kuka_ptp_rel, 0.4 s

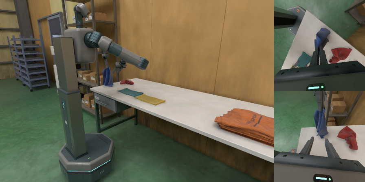R joints 56 36 -79 121 -110 48 -2, 462 56 1008, 0 74 -67, 98 -12 -13, 50. L joints 105 56 -123 126 90 -58 22, 476 247 1042, 0 -21 -98, 70 69 -15, 5. Torso joints 853. Base. Camera -644 -1474 1356, 66 69 -30, 72 -69 -1

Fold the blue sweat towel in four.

R: PTP_REL {A1 -1.05, A2 7.45, A3 1.62, A4 1.29, A5 9.03, A6 -4.91, A7 -11.05}
R: GRIP(57.1)
L: PTP_REL {A1 4.65, A2 -0.78, A3 1.63, A4 0.86, A5 4.63, A6 -3.10, A7 0.18}
L: GRIP(0.0)
